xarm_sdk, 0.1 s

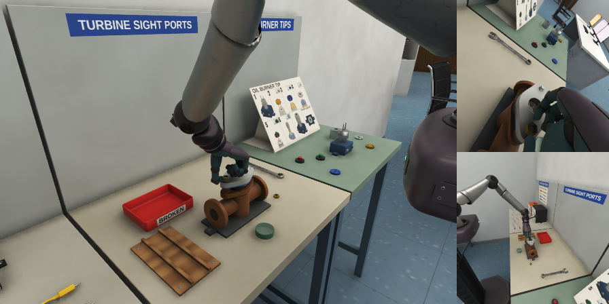R 541 38 134, 1 0 -100, -12 -99 0, 14, tips 17 26 106, 18 68 108, 6 43 74, -10 41 66, -21 39 60. Base. Camera 121 543 505, 58 -71 -40, -78 -63 -1
arm.set_servo_cartesian([540.9, 38.2, 133.9, -179.9, -0.6, -6.8])
arm.set_gripper_position(126)
arm.move_thumb(17.5, 26.1, 106.3)
arm.move_index(17.6, 67.6, 107.7)
arm.move_middle(6.2, 43.1, 73.7)
arm.move_ring(-10.1, 40.6, 65.9)
arm.move_little(-21.1, 38.8, 59.7)
base.move(0.0, 0.0, 0.0)

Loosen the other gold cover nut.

arm.set_servo_cartesian([542.8, 41.1, 134.1, -179.9, 0.0, -42.3])
arm.set_gripper_position(109)
arm.move_thumb(17.5, 28.6, 106.3)
arm.move_index(17.6, 65.1, 107.7)
arm.move_middle(6.2, 43.5, 73.5)
arm.move_ring(-10.1, 40.7, 65.4)
arm.move_little(-21.6, 38.6, 59.7)
base.move(0.1, 0.0, 0.0)
